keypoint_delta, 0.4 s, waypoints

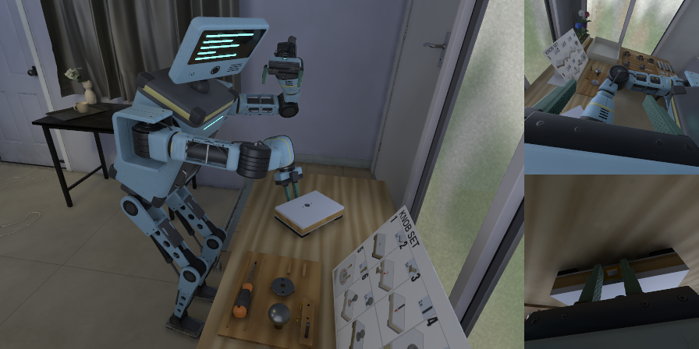R 145 654 1038, 24 92 -31, 79 0 61, 29. L 72 201 1072, -13 38 -92, -99 -3 13, 110. Base. Camera 692, 1 47 88, 100 -3 0

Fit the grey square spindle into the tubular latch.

R496487504496499498503500503 L500500500 B500500500
